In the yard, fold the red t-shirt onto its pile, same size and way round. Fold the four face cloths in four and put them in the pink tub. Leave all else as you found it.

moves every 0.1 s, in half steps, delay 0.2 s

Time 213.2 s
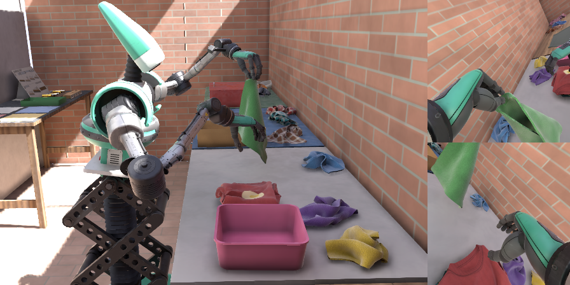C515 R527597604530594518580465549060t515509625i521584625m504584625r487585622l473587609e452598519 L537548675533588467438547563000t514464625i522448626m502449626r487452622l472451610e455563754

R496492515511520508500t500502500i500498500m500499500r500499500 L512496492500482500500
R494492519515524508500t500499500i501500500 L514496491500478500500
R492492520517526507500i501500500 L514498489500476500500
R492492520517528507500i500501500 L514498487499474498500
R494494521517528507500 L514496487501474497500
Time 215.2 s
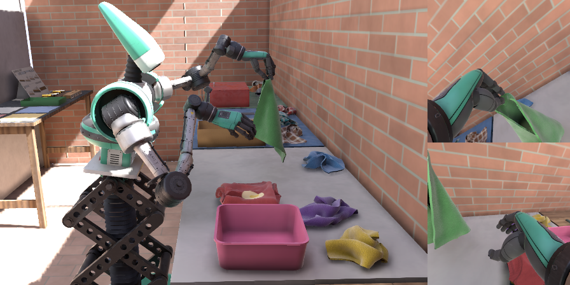C515 R525594624550578539582473449056t515511625i521582625m504582625r487583622l473585609e465620556 L552546663547588500412547499000t513464625i522448626m502449626r487451623l472451610e479555734

R507502523514528489500 L516498479500474500500
R509504522514528489500e499512549 L516500479500474500500
R509502522514528487500e492512553 L515498477500476500500
R509504522514528487500e490512554 L515500477502476499500
R509504522511528486500e495506549 L513498476501476497500
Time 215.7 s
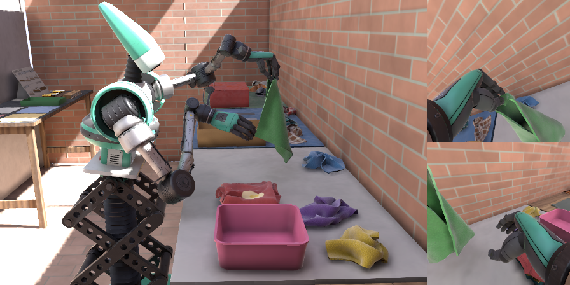C515 R527594629566567534563475426056t515511625i521582625m504582625r487583622l473585609e466623567 L557546658545588511414547479000t512464625i522448626m502449626r487451623l472451610e486550722

R509506522511528486500e500502545 L515498475499476498500
R510504520509524487500e500500540 L515498480500478500500
R509504518508520489500e491504540 L512500483500482500500
R506502513505516491500e486506536 L509498487500486500500
R503502510504512494500e488506526 L504498489502490499500
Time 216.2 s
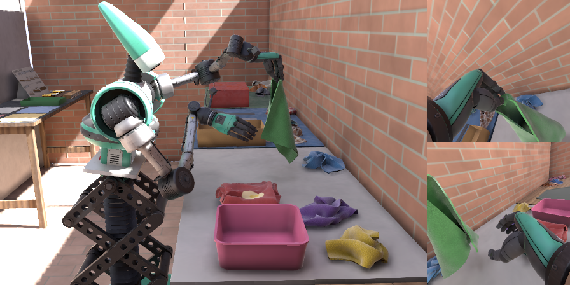C515 R530595634581555522540477411056t515511625i521582625m504582625r487583622l473585609e465624579 L561546653542588520420547462000t512464625i522448626m502449626r487450623l472451610e491546708

Re495504512
hold
hold
L500500500
hold
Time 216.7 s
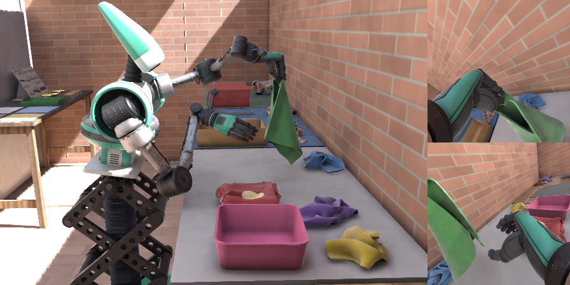C515 R531595636585550516531478407056t515511625i521582625m504582625r487583622l473585609e463625585 L562546651541588524423547456000t512464625i522448626m502449626r487450623l472451610e492545703

hold
hold
hold
hold
hold
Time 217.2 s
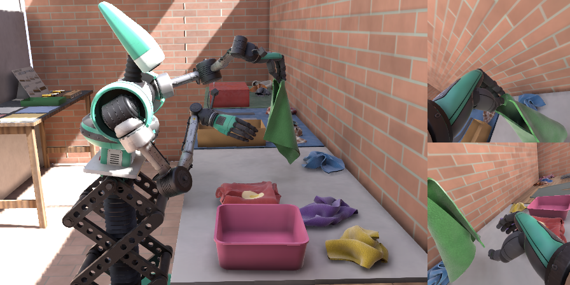C515 R531595636585551516531478408056t515511625i521582625m504582625r487583622l473585609e463625585 L562546651541588524423547456000t512464625i522448626m502449626r487450623l472451610e492545703

hold
hold
hold
hold
hold
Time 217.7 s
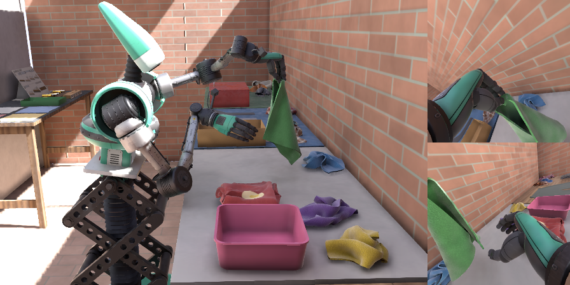C515 R531595636585551516531478408056t515511625i521582625m504582625r487583622l473585609e463625585 L562546651541588524423547456000t512464625i522448626m502449626r487450623l472451610e492545703

hold
hold
hold
hold
hold
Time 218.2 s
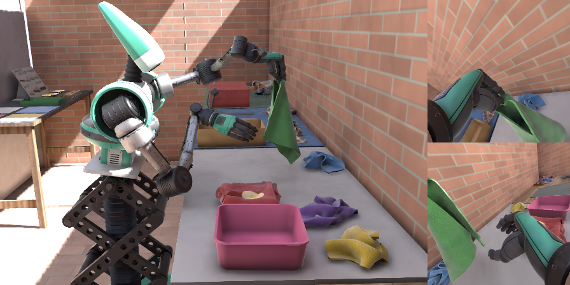C515 R531595636585551516531478408056t515511625i521582625m504582625r487583622l473585609e463625585 L562546651541588524423547456000t512464625i522448626m502449626r487450623l472451610e492545703

hold
hold
hold
hold
hold
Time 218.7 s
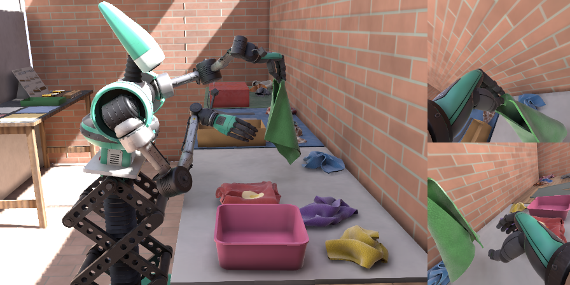C515 R531595636585551516531478408056t515511625i521582625m504582625r487583622l473585609e463625585 L562546651541588524423547456000t512464625i522448626m502449626r487450623l472451610e492545703

hold
hold
hold
hold
hold
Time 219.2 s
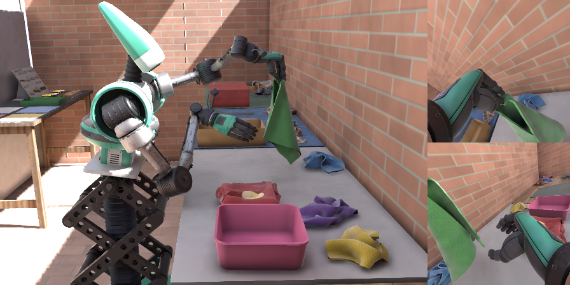C515 R531595636585551516531478408056t515511625i521582625m504582625r487583622l473585609e463625585 L562546651541588524423547456000t512464625i522448626m502449626r487450623l472451610e492545703

hold
hold
hold
hold
hold
hold
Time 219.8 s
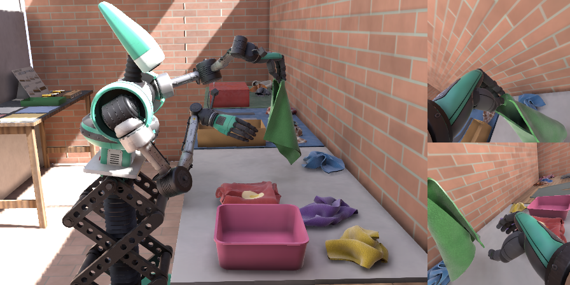C515 R531595636585551516531478408056t515511625i521582625m504582625r487583622l473585609e463625585 L562546651541588524423547456000t512464625i522448626m502449626r487450623l472451610e492545703

hold
hold
hold
hold
hold
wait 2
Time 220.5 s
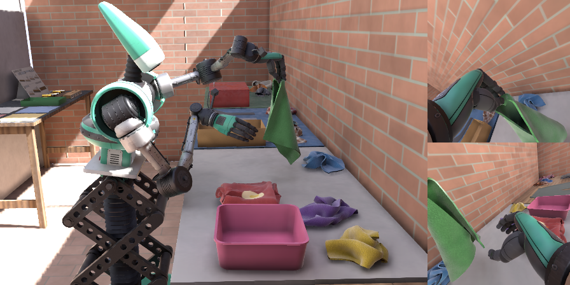C515 R531595636585551516531478408056t515511625i521582625m504582625r487583622l473585609e463625585 L562546651541588524423547456000t512464625i522448626m502449626r487450623l472451610e492545703

hold
hold
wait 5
R509500505t500503500i500497500m500497500r500496500l500496500
R520500510t500505500i500495500m500495500r500495500l500495500
R528502513i500495500e520486504
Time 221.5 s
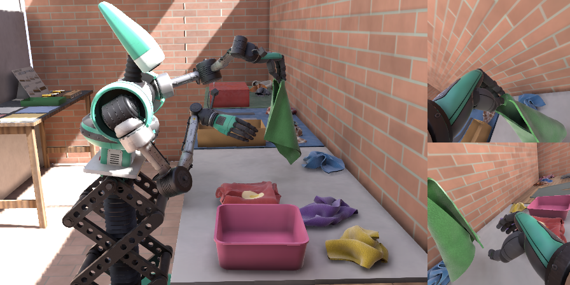C515 R531595636585551516531478408056t515511625i521582625m504582625r487583622l473585609e463625585 L562546651541588524423547456000t512464625i522448626m502449626r487450623l472451610e492545703

R532504516t500508499i500496500l500498500e530480497
R536506514t500501500i500499500e526480498
R537510513e524482499
R537510511t500498500e520486499
R536514509e519486498
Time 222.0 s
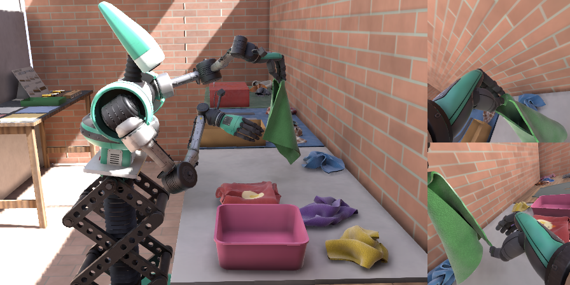C515 R539596639585551516531478407043t515519624i521576625m504577625r487578622l472580609e467622586 L562546651541588524423547456000t512464625i522448626m502449626r487450623l472451610e492545703

R531514509e514488497
R528516507
R520514504
R514510502
R507506501
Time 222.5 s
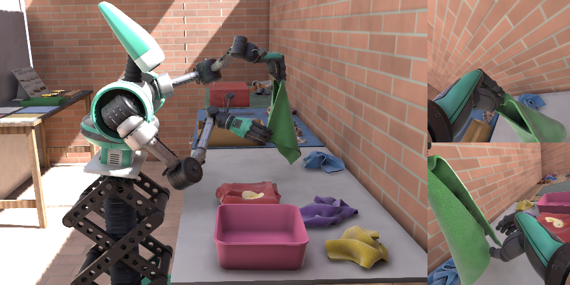C515 R548600642585551516531478407045t515517624i521577625m504577625r487578622l472579609e472618586 L562546651541588524423547456000t512464625i522448626m502449626r487450623l472451610e492545703

hold
hold
hold
hold
hold
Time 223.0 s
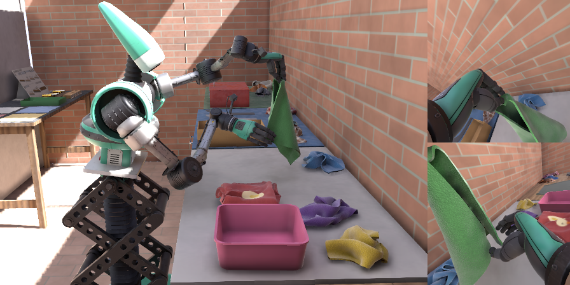C515 R550602642585551516531478407045t515517624i521577625m504577625r487578622l472579609e472618586 L562546651541588524423547456000t512464625i522448626m502449626r487450623l472451610e492545703

hold
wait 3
Rt500505500i500495500m500495500r500494500l500495500
hold
Ri500495500m500495500r500494499l500495500
Rt500504500i500495500m500495500r500494499l500495500
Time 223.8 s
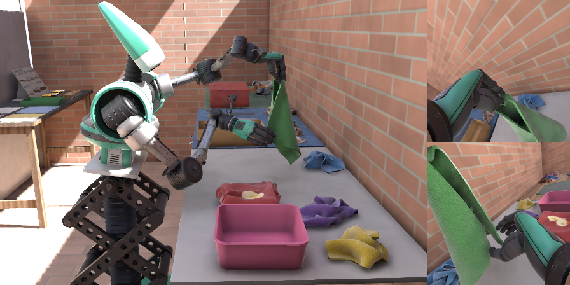C515 R550602642585551516531478407043t515518624i521576625m504576625r487576622l472578609e472618586 L562546651541588524423547456000t512464625i522448626m502449626r487450623l472451610e492545703

Ri500495500m500495500r500494500l500495500
Rt500504500i500495500m500495500l500495500
Rt500504500i500495500m500495500r500495500l500495500
Rt500504500i500495500m500495500r500495500l500495500
Rt500504500i500495500m500495500r500495500l500495500
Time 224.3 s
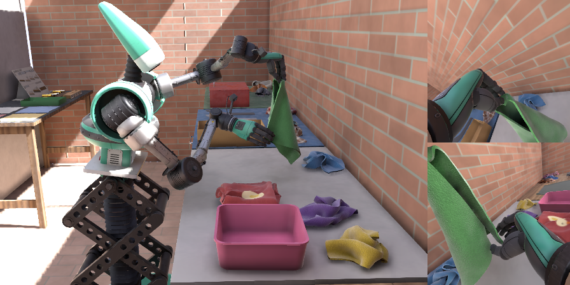C515 R550602642585551516531478407028t515524624i521567625m504568625r487567622l472570609e472618586 L562546651541588524423547456000t512464625i522448626m502449626r487450623l472451610e492545703

Rt500504500i500494500m500495500r500495500l500495500
Rt500504500i500494500m500495500r500495500l500495500
Rt500504500i500494500m500495500r500495500l500495500
Rt500505500i500494500m500495500r500495500l500495500
Rt500505500i500494500m500494500r500494500l500495500
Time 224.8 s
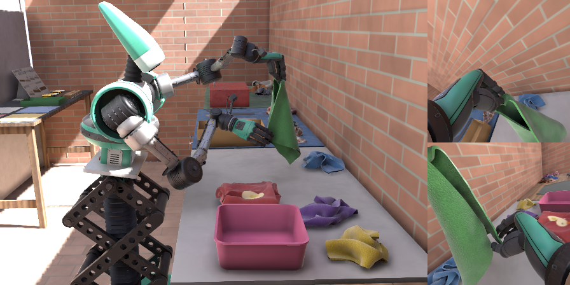C515 R550602642585551516531478407014t515530624i521559626m504560626r487559622l472562609e472618586 L562546651541588524423547456000t512464625i522448626m502449626r487450623l472451610e492545703

Rt500505500i500494499m500494500r500494500l501495500
Rt500505500i500493499m500494500r500494500l501495500
Rt499505500m500494500r500495500l500495500
Rt499507500l500495500
Rt500508498m500497499
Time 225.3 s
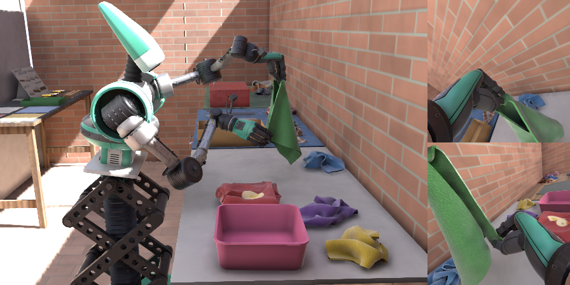C515 R550602642585551516531478407001t516535625i521552626m504552626r487550622l473554609e472618586 L562546651541588524423547456000t512464625i522448626m502449626r487450623l472451610e492545703

Rt502524491i498487495m501492496
Rt504536482i497480491m501488493
Rt505541478i497477488m502487492
hold
Ri497478489m503490494
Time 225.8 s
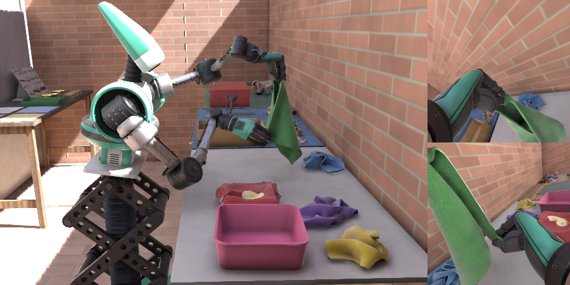C515 R550602642585551516531478407000t515537625i521550626m503549626r487547622l472549609e472618586 L562546651541588524423547456000t512464625i522448626m502449626r487450623l472451610e492545703

hold
hold
Ri497477488m502489494
hold
hold
